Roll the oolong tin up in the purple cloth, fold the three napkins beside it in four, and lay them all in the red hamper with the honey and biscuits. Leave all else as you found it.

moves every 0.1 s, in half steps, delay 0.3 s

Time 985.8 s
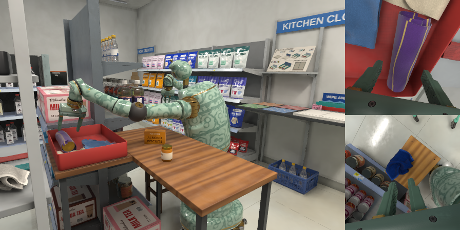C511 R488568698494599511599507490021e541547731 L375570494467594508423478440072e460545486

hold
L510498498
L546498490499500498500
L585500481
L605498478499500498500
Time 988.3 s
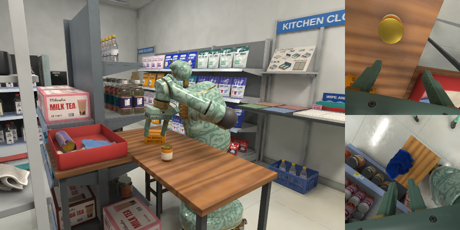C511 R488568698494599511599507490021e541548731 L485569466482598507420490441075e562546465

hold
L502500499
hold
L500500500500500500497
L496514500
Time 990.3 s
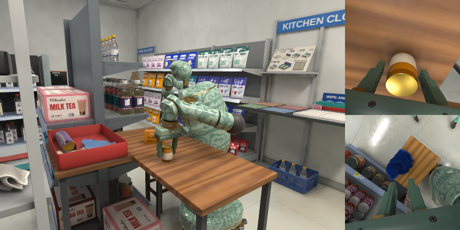C511 R488568698494599511599507490021e541548731 L494587462492599512419500441061e567553469

hold
hold
L500498500500500500492
hold
hold
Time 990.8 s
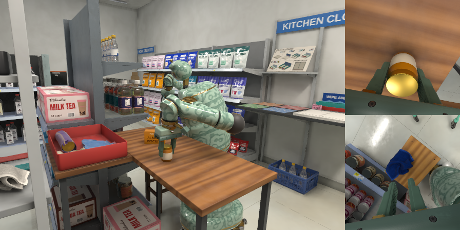C511 R488568698494599511599507490021e541548731 L494587462492599511419500441047e567553469

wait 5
L496482501499500503500
L490464502497500503500
L486458503497500503500
L482458503497500503500e485480489
L467462509498500505500e474484482
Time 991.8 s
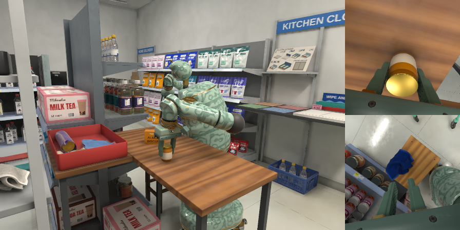C511 R488568698494599511599507490021e541548731 L494586462491599511419499441047e567552469

L451466517496500506500e461484477
L442470521494498507500e454484475
L440470522494498507500e449484475
L442468521497500508500e447488476
L442468521497500508500
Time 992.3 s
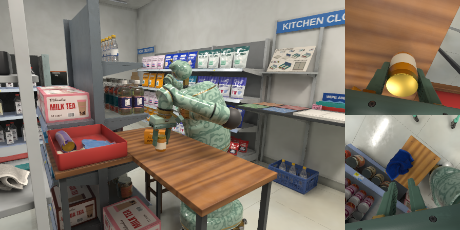C511 R488568698494599511599507490021e541547731 L486575464487599508419494441047e561546465

L442470521495500509500
L439472524494500507500
L426480531
L411490542500500500500e396498481
L404496547502500499500e381510487
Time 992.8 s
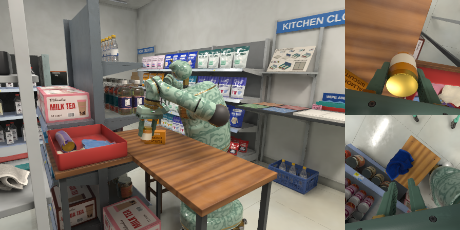C511 R488568698494599511599507490021e541547731 L469568470481598503420487441047e546542459

L403498549e374522496
L405496548502500499500
L405496548
L403498549500500500500
L403496549500500500500
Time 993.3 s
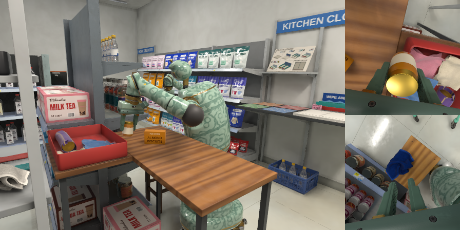C511 R488568698494599511599507490021e541547731 L444565483481598504420487441047e511544456

L403496547e399500544
L404496547500500500500e411490548
L404494547500500500500e414486556
L405494548e417488563
L404494547501500502500
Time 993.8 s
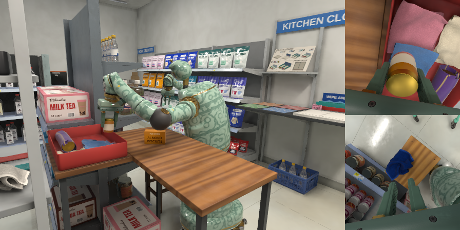C511 R488568698494599511599507490021e541547731 L420566495484599505420490441047e486548464

L408496545503500501500
L428506535502500499500
L451516524502500499500
L462522519502500499500
L464522518503500497500
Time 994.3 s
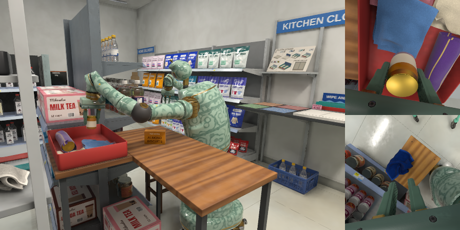C511 R488568698494599511599507490021e541547731 L395565508486599507420493441047e463545482

L464522518503502497500
L464522518503502497500
L464524517501500497500
L465520516502500499500
L480510508500500500500
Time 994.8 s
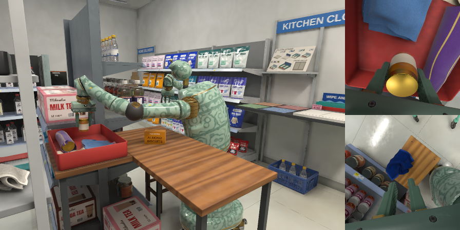C511 R488568698494599511599507490021e541547731 L383572514490599510419497441047e454546495

L494500500
hold
L501496497
hold
L503498501
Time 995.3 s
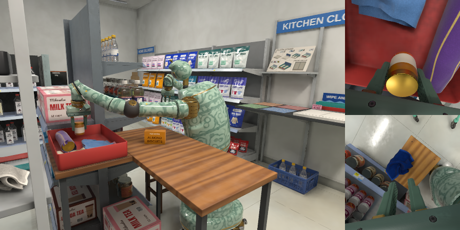C511 R488568698494599511599507490021e541547731 L376577518492599511419500441047e450545506

L503512503
L503528503
L503530503
L504524500
L504516500
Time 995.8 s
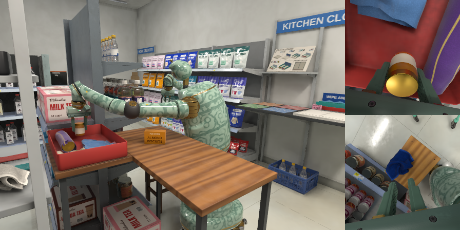C511 R488568698494599511599507490021e541547731 L377580518492599511419500441047e450548505

L503510501
L500508500
L502504499
hold
hold
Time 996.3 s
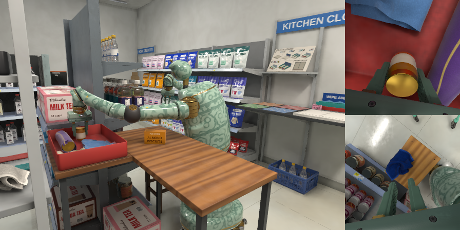C511 R488568698494599511599507490021e541547731 L377585519492599511419500441047e451551503

hold
L500498500
hold
hold
hold
L502498499500500500513
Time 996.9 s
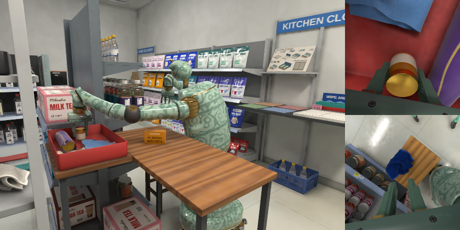C511 R488568698494599511599507490021e541547731 L377586519492599511419500441047e451551503

hold
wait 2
L502494499
L502486499
L504474499
L505464496
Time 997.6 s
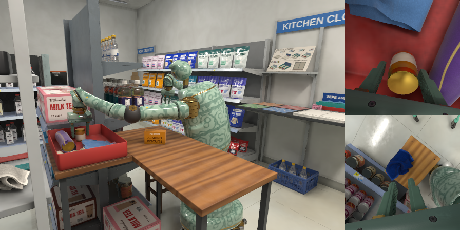C511 R488568698494599511599507490021e541547731 L377586519492599511419500441060e451551503

L504454494
L505450496
L511448496501494502503
L518450497499486503500
L530448499498480505503
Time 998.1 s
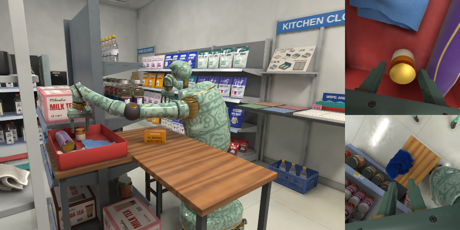C511 R488568698494599511599507490021e541547731 L378577518492599511419500441060e450545504

L540446503498476505500
L538456504499480503500
L520478503
hold
hold
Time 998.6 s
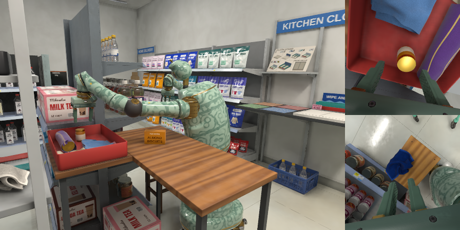C511 R488568698494599511599507490021e541547731 L383564518487599508428496431066e454542497

hold
B497497500
B490490500
B480481500
B473474500
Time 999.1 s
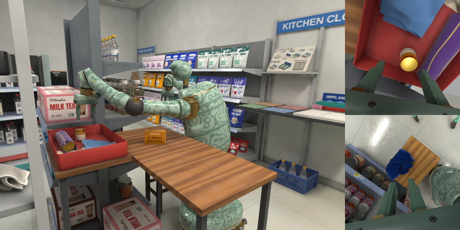C511 R488568698494599511599507490021e541547731 L386562518486599508431496428066e455540495

B471472500
B475475500
B483483500
B492492500
L499502496500500500500
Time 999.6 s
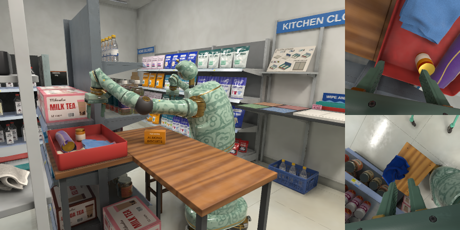C511 R500568707494599511599507490021e553547741 L398561527486599508431496428066e467540504

hold
hold
L508498499500498500500
L544502491502488499500
L584506484502478499500
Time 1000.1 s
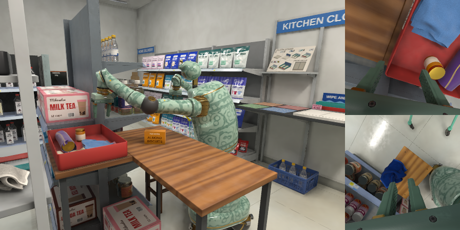C511 R505568711494599511599507490021e558547745 L402562531486599507431496428066e472540508

L607508481503472497500
L610510484503470497500
L608510485503470497500
L609510482504472494500
L608510481504472494500
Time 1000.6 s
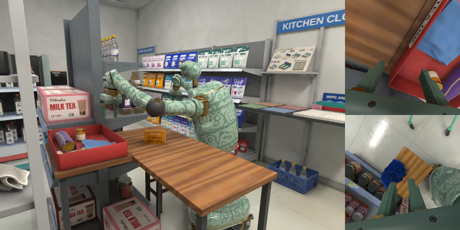C511 R505568711494599511599507490021e558547745 L417563528485599506441496419066e482541494

L605508482504472494500
L593508485502476495500
L581510487500478494500
L575510488500480494500
L573510488502480493500
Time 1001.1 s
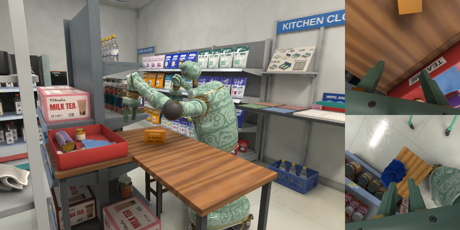C511 R505568711494599511599507490021e558547745 L445565524486599505465499406066e503541477

L574510486502480493500
L574510486500482494500
L575510488500482494500
L568510488500482494500
L542506492499488496500
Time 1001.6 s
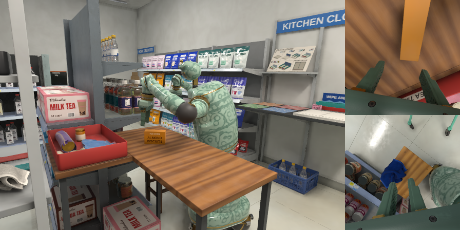C511 R505568711494599511599507490021e558547745 L467569519490599502485500401066e521544470

L516502496
hold
hold
hold
hold
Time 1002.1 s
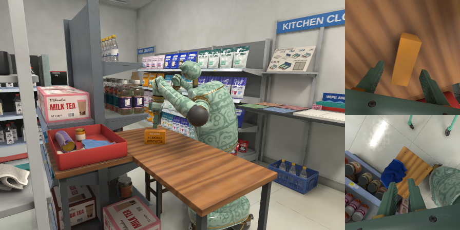C511 R505568711494599511599507490021e558547745 L478570517492600500495500400066e528545469

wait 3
L500510496
L498522494500500500495
L498528494
L499528496500500500495
L501530497
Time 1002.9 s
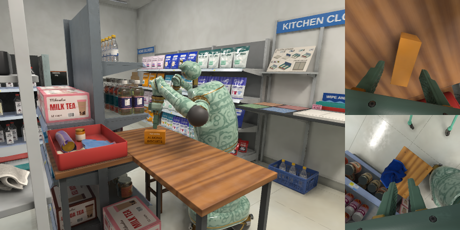C511 R505568711494599511599507490021e558547745 L478572517493600500495500400066e529546469

L502532499500498500497
L503530501
L501522502
L500512500
hold
